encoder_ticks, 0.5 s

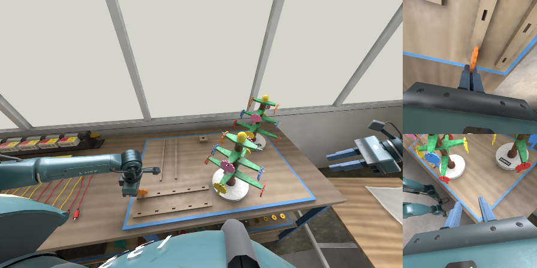R joints 50 67 -44 79 -68 82 -71, 496 -368 243, 15 63 -76, 97 -25 -1, 40. L joints 52 68 -85 114 -121 83 -18, 328 356 56, -9 23 -97, -94 -34 0, 4. Torso joints 479. Base. Camera 113 18 617, 75 16 -64, 21 -98 0
2622,2805,1549,2947,1270,2982,1244,40,2640,2825,1085,3350,674,2989,1838,4,479,0,0,2048

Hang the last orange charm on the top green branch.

2622,2805,1549,2947,1270,2982,1244,40,2673,2845,1109,3405,706,3043,1832,0,479,0,0,2048
